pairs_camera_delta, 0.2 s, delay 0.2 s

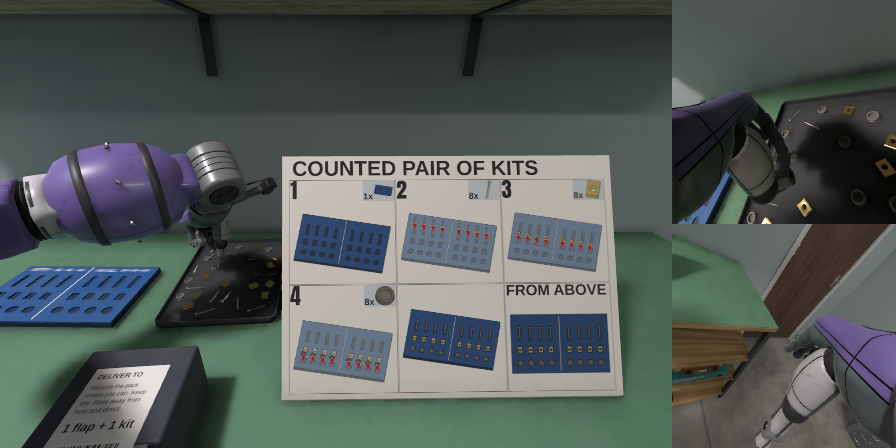R 424 219 -148, 12 83 55, 69 -47 55, 96, tips 15 -12 123, 21 106 124, 4 106 125, -13 107 122. L -228 62 609, -2 88 47, 66 36 -66, 0, tips 18 -39 106, 19 -52 108, 6 -45 64, -10 -42 57. Base. Head 45 27. Camera 369, 0 -89 -45

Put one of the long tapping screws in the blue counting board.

R: position x=+0 y=+0 z=+0 thumb thumb_x=+0 thumb_y=+0 thumb_z=+0 index index_x=+0 index_y=+0 index_z=+0 middle middle_x=+0 middle_y=+0 middle_z=+0 ring ring_x=+0 ring_y=+0 ring_z=+0 | L: position x=-102 y=-12 z=-19 rotation rx=-0.5 ry=-12.4 rz=-5.7 grip=+1 thumb thumb_x=+0 thumb_y=-3 thumb_z=-2 index index_x=+0 index_y=+3 index_z=-1 middle middle_x=+0 middle_y=+0 middle_z=+0 ring ring_x=+0 ring_y=+0 ring_z=+0 | base forward=+0 left=+0 turn_left=+0.0
